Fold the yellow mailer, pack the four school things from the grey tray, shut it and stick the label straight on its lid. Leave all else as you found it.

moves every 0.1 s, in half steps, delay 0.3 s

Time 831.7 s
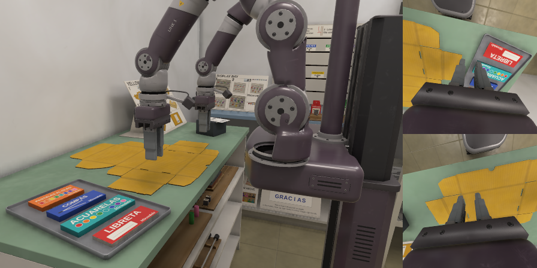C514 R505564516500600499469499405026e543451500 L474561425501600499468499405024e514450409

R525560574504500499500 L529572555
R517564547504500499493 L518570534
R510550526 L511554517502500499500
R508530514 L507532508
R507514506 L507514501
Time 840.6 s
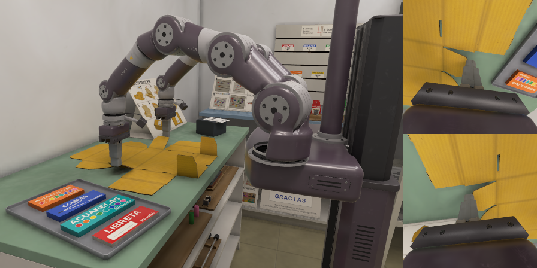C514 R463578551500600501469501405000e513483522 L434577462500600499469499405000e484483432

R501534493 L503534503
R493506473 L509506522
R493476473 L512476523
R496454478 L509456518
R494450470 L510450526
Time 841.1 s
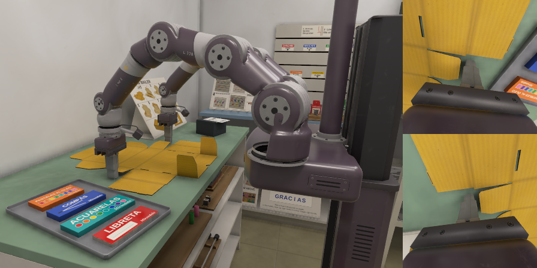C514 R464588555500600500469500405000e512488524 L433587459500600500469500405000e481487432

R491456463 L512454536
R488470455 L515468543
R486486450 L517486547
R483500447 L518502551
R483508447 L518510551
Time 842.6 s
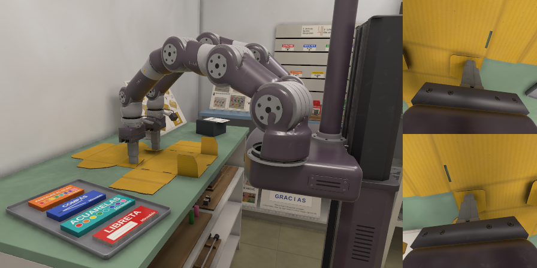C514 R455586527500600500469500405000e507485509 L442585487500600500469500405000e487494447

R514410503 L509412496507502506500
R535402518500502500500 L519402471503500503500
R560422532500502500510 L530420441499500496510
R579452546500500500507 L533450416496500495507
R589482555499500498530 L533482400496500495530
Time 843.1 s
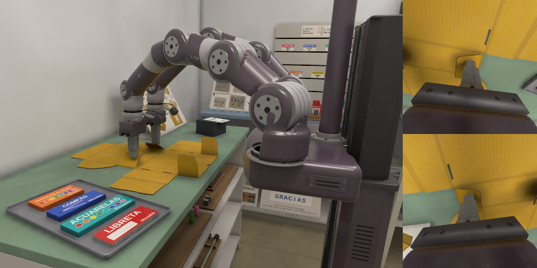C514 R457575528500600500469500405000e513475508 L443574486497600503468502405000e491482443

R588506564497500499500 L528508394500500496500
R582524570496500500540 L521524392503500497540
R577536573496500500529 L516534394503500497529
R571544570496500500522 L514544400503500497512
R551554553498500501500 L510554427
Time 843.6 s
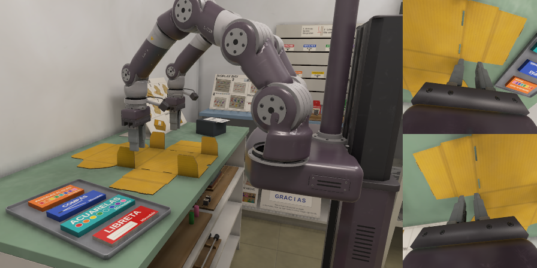C514 R478568542499600498469498405044e525467517 L452568462500600503468502405044e496467428

R532562530 L505562455
R517548517 L503550475
R512530508 L502530484500500500500
R506512504500500500500 L504512490
R504502500500500500503 L502502495501500502503
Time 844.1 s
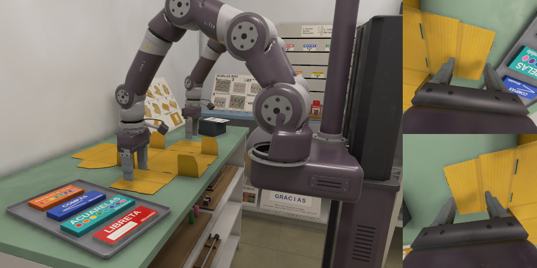C514 R492583556499600495469495405068e527474528 L454582443502600505468505405068e491471422

L502498499
L502498499
hold
hold
R501504502 L501506497
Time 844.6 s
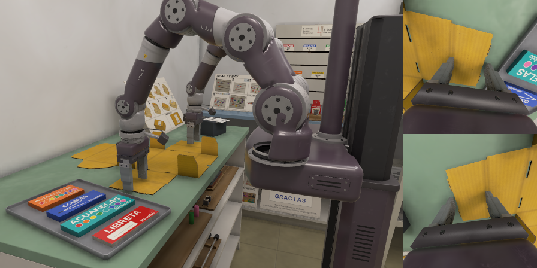C514 R493586557499600495469495405071e527475529 L454585442502600505468505405071e490472421

R501510504 L503512497
R500512500 L503512503
R499508492 L504508509
R497504486 L506506510
R497500486 L507504512
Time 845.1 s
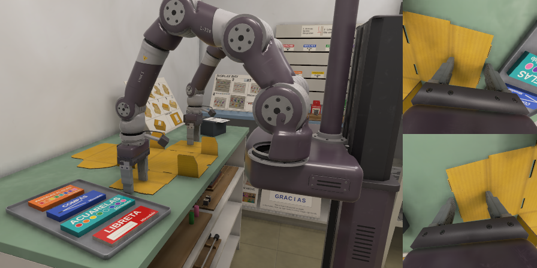C514 R492587558499600495469495405071e526476530 L454587442502600505468505405071e489473422

R498492490 L504496511
R499482492 L504484511
R498470486 L504468511
R499462481 L507460512
R497462475 L509462518
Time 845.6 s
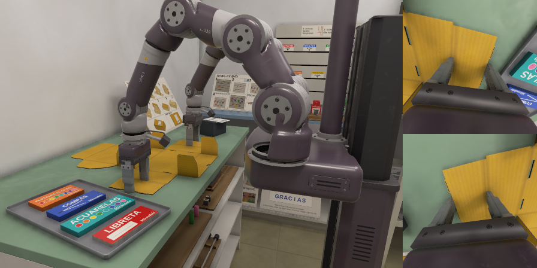C514 R492586557499600496469496405073e526475528 L455586443501600503468504405073e490472423

R496466474 L509464522
R495472472 L510470524
R497480475 L508478520
R506498504 L499498492
R515516533 L488514466
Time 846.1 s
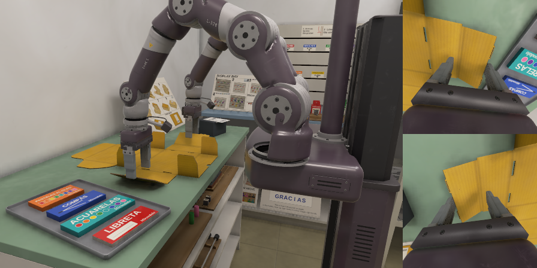C514 R491577554499600497469497405073e528470524 L456576446501600503468503405073e494467423

R512524536 L488524464
R509524522 L494524474
R506514509 L498516486
R504504500
hold
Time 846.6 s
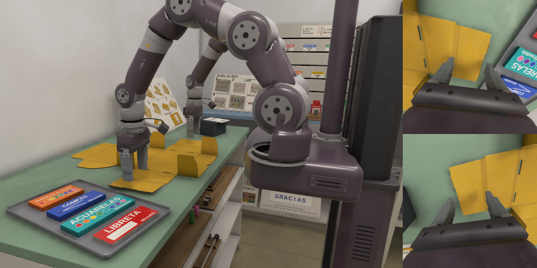C514 R492579558499600495469495405071e529471527 L454579442502600505468505405071e493467420

hold
R500512496 L503514501
R499526492 L503528503
R500520494 L503520501
L500504500
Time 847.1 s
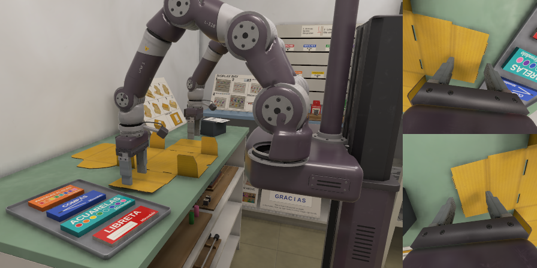C514 R493581559499600495469495405071e529473528 L454580441501600505468505405071e492468420

hold
hold
R499508498 L502510499
R499520498 L500520500
R499522498 L500522500
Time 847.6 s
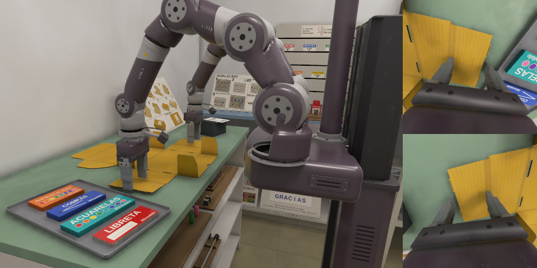C514 R493585558499600495469495405071e527475529 L454584441502600505468505405071e490471421

R502518499 L502516499
L502516499
hold
hold
hold
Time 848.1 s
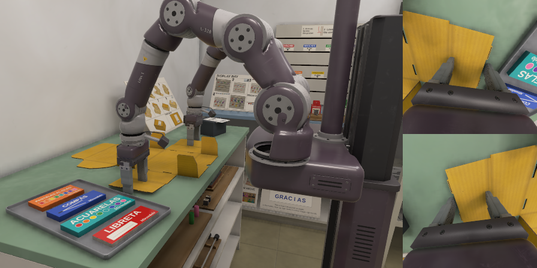C514 R492588558498600496469496405070e526477530 L454587442501600504468504405070e489473422

hold
R501508493 L504508505
R499504487 L506504509
R498502484 L507504512
R498502484 L509502516
R497492488 L505494513
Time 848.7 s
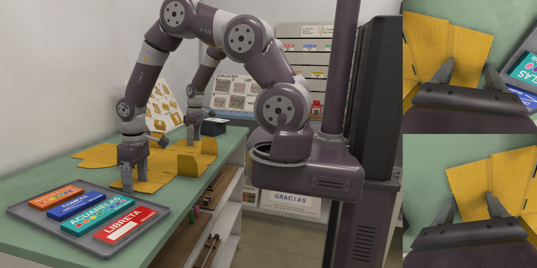C514 R492588558499600496469496405071e526477529 L454587442501600504468504405072e489473422

R500482489 L504482509
R499470487 L504470509
R500464483 L507462512
R498464479 L509460516
R495466476 L508464520
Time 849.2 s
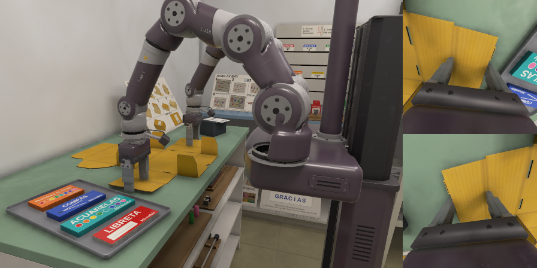C514 R492586556499600496469496405073e527474527 L455585444501600504468504405073e491471423

R495470476 L508470520
R496476480 L506476515
R506494509 L497494488
R514512535 L490512463
R514524535 L489524461
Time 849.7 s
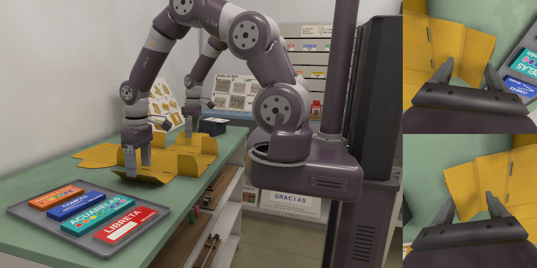C514 R491576552499600496469496405072e529468523 L456575447501600504468504405071e496466423

R509524522 L492526475
R506516510 L497516486
hold
hold
hold
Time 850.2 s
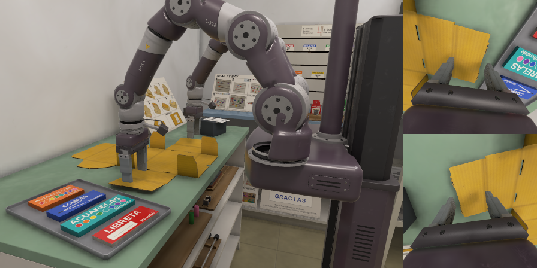C514 R493580558499600495469495405071e529472528 L454579441502600505468505405071e492468420

R502506499500502500500 L502508499
R503514501 L500518500
R501526497 L501528502
R499534492 L504534505
R498524484 L506524510
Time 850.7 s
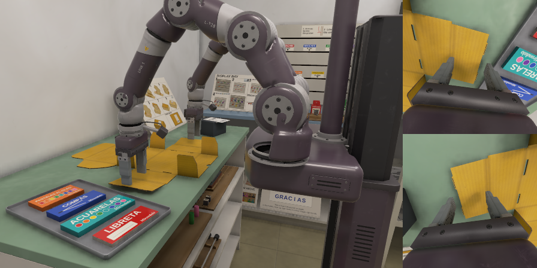C514 R493582559499600495468495405071e528474529 L454581441502600505468505405071e491470420

R496504480 L509504516
R497484482 L509484516
R497470486 L504472511
R497462482 L506462515
R495460476 L508458520
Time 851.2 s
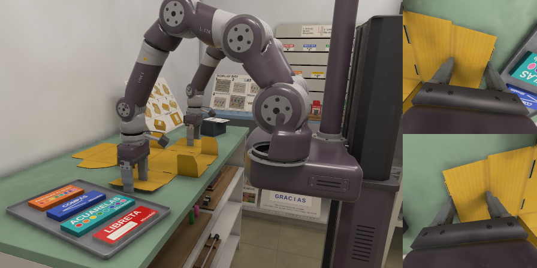C514 R492587556499600495468495405072e527475528 L455586444502600505468505405072e490472423

R493460471 L509458529
R490460463 L512460534
R489466457 L513464538
R488474460500500500469 L515474537502502499469
R494488481504500499500 L509490518496502500500
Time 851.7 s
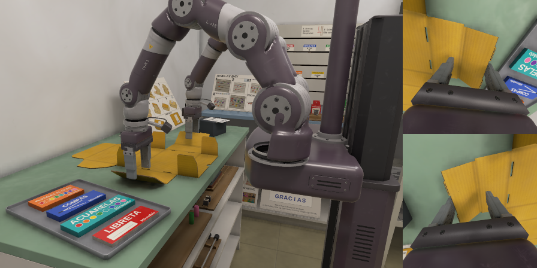C514 R491577551499600496468496405072e529468522 L456576448501600504468504405072e496466424

R503502503507500497460 L500502496492500501460
R506510510506500498472 L497508488494500502471
R506510509 L497510488
hold
R502500499
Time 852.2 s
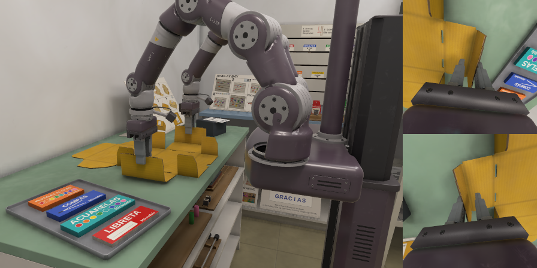C514 R489574547500600500468500405013e528466518 L458572453501600500468500405012e498466426

hold
R502498499500500500487 L502500499500500500488
hold
hold
hold
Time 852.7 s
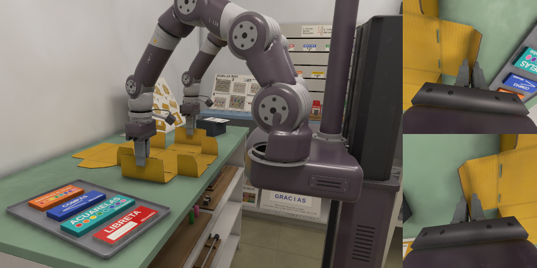C514 R490575548500600500468500405003e528467519 L457574452500600500467500405002e497466426

R500486496 L502486499
R497464493 L503464503
R494444479 L508444514
R486430460 L513430532500498500500
R478432440498498501500 L518432551
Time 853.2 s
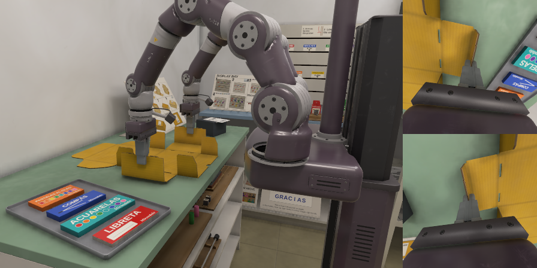C514 R489571547500600500468500405002e530465518 L458570452500600500468500405002e499464425

R471442421 L525442572
R469464413 L528464581
R471488417 L527488578
R477500432 L523500562
R487504456 L513506538
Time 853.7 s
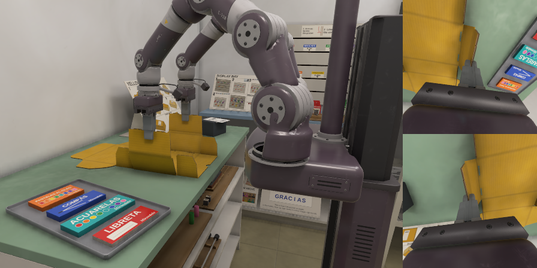C514 R483556531501600501469502405002e533457506 L463555467500600498468498405002e506460430

R498498490498500501522 L502500506504500500522
R510488524 L493488471
R520484555498500501538 L483486442502500499527
R528492575 L477492421
R525488568 L478486429
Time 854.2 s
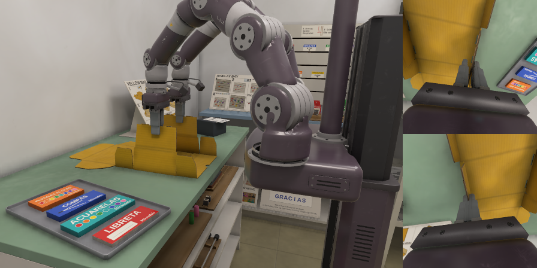C514 R481555524500600501469501405024e532456503 L464554474500600500469500405024e507461432

R515468542 L487468456
R507464519 L496464478
R504480505
R502494499
hold
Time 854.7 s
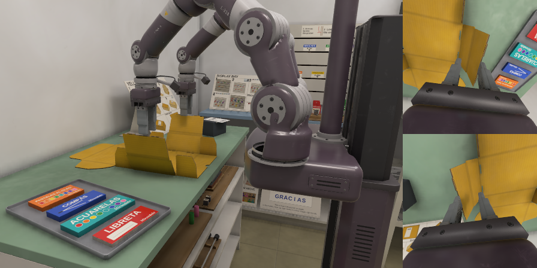C514 R485550538500600500469500405040e536455508 L460549460500600500469501405040e507456424

hold
R536510472500500500481 L519512548503540501525
R571522446500500500467 L537526597504582500540
R587528437 L546532613505598502537
R585530438499500498495e542478470 L545536611508600503514
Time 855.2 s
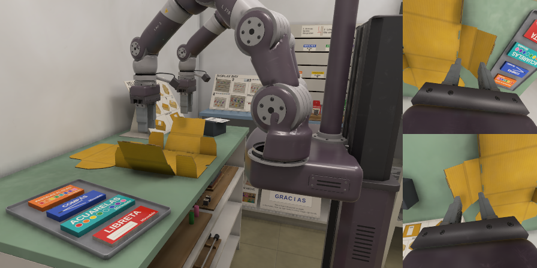C514 R486550538500600500469500405039e536455508 L460549461500600500465500406040e507456424

R582534435497500493500e529486475 L537544604515600505500
R578542436496500489500e513496484 L531552593523600504500
R569558446495500487500e490510497 L527562582527602504500
R557574460496500489500e464522512 L525570572528594506500
R540586475499500496500 L518592549521564504500
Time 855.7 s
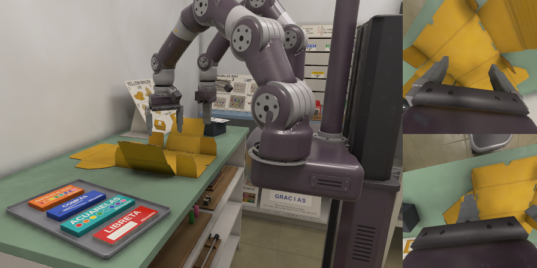C514 R510560520504600499469500405000e548449499 L471561493502600510402504481094e507467441

R524584486502500506500 L510606524514532503500
R514550492 L505580507507512501500
R507514495 L503544497
L503526497
R499496498501500502500 L501524497
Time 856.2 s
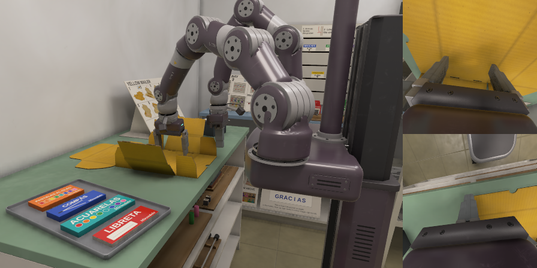C514 R520580514506600498469500405000e538457504 L475584504508597522405501532094e502482450

R488492503 L503526497
R480484508
R476474510
R471468509 L503526497
R460464512
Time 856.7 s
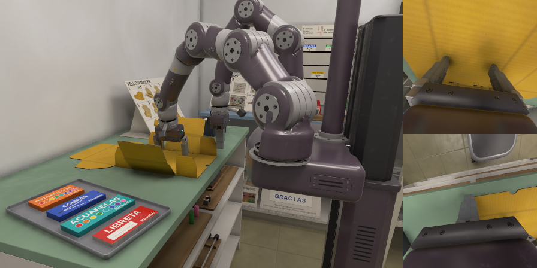C514 R518578514505600499469500405000e538456504 L475586504508597523405500532094e501484451

R447462517
R428470525
R413482531
R406506534
R404520534
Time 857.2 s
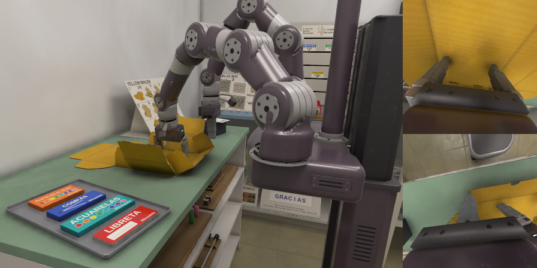C514 R510569517506600498469500405000e540454502 L475586504508597523405500532094e501484451

R408502533501500508500
R409474532503500514500
R405470532506500515500
R398476535506500515500
R394484536506500515500
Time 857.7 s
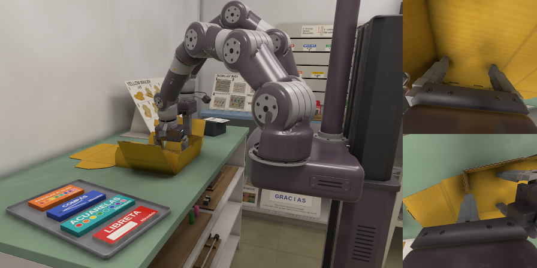C514 R483567526502600499468500405000e527461507 L475586504508597523405500532094e501484451

R392490537504500516500
R396502535504500516500
R399514534506500515500
R412532529504500511500
R432550523503500507500
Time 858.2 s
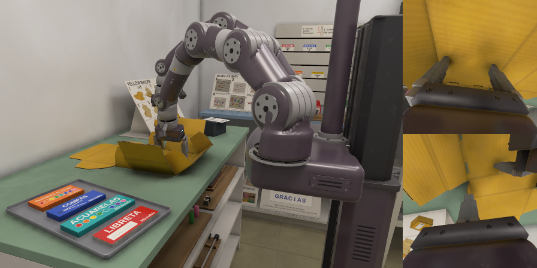C514 R454564536489599503468500405000e515471511 L475586504508597523405500532094e501484451

R468564511
R496564501
R509540496
R510514498
R512496497
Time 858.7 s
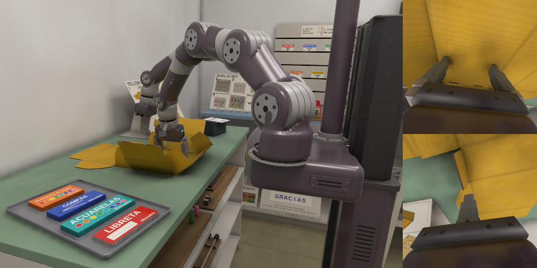C514 R441576540485599505468500405000e506486514 L475586504508597523405500532094e501484451

R517486495
R523476493
R527470491
R536468488
R547470483
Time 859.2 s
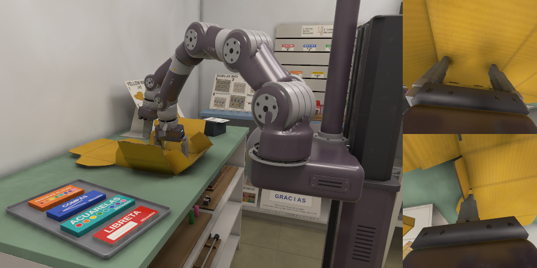C514 R444577539483598506468500405000e508485514 L475586504508597523405500532094e501484451

R558476479
R565482474
R568496471
R568506471
R563516475
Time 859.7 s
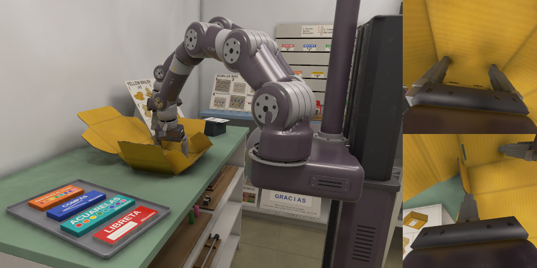C514 R454567536482598506468500405000e516472511 L475586504508597523405500532094e501484451

R556524478
R535528486
R513526495
R502520499499500498500
hold
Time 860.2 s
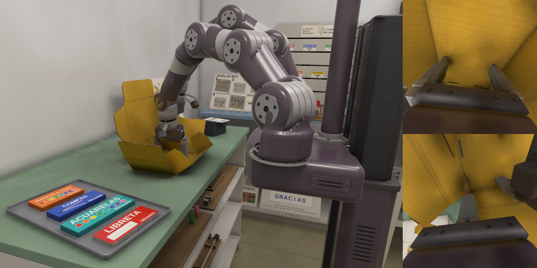C514 R471570529483598506468500405000e525464507 L475586504508597523405500532094e501484451

R494514502
hold
L503518497
L503472497
L503420492500498500489
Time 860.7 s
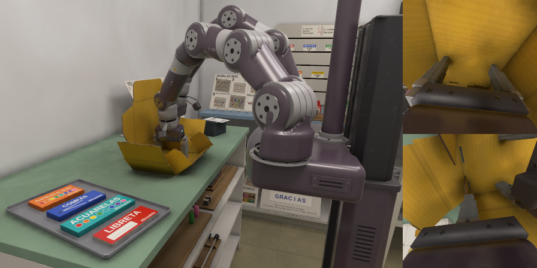C514 R472571529484599506468500405000e524464507 L475586504508597523405500532094e501484451

L504390473496498501500
L510398440491500504482
L514420410484500504500
L518446389481500506490
L526472377479500506500
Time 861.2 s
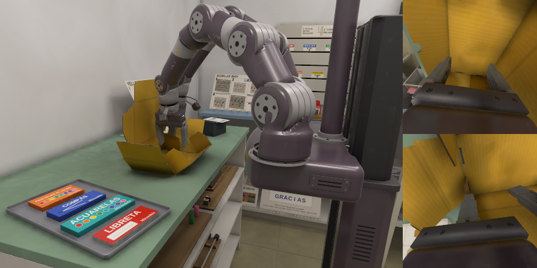C514 R471571529484599506468500405000e524464507 L477567497506598520405499532064e507469442

L535498378478500504496
Re496506501 L532532399480500504500e513478478
L523558422484500502500
L493540462
L468514496
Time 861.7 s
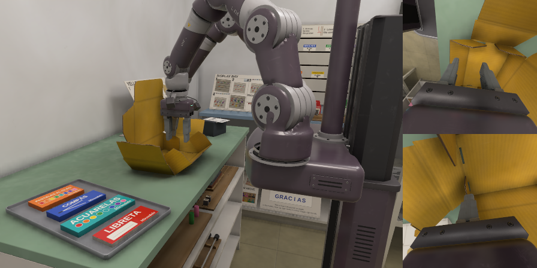C514 R471571529484598506468500405000e524464507 L483561470501600506405499531050e515457430

R498500501 L498502501500500500500
hold
hold
hold
hold
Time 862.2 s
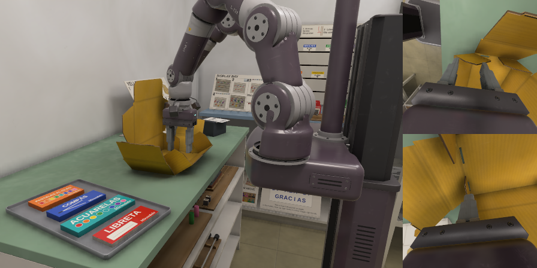C514 R471571529484599506468500405000e525464507 L484566464500600502405499531050e514457429

R502512499 L490504496497500499522
R502520499 L479510496497498499521
R500520500 L468508502498498501500
L460502512498500501489
L452496519
L445494524500500500489
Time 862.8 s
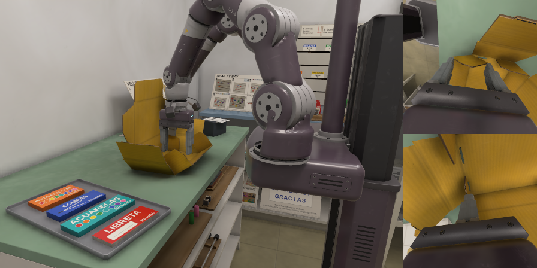C514 R471571529483598506468500405000e524464507 L480567464500600500405500531071e511459431

L442504528
L441514526
L457516517
L476516510
L489518504
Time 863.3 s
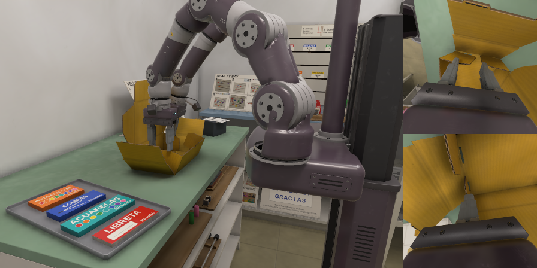C514 R471571529483598506468500405000e525464507 L468567469501600500405501531050e505463434

L496524501
L502522499
hold
hold
R520468503497500497500
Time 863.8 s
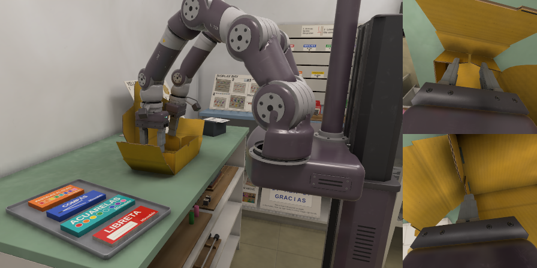C514 R471571529483598506468501405000e524464507 L462570471500600500405500531048e500468436

R543422511493500499500
R564408530488500503500
R577428553482498503500
R557464583476500510500
R532494606474502515500
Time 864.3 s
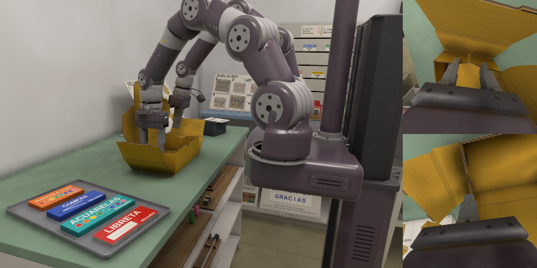C514 R479559532483598502468496405000e535456507 L462570471500600500405500531048e500468436

R518508609474502517500
R512510594479502517500
R509506565488502513500
R505504539492500507500
R502500514497500503500
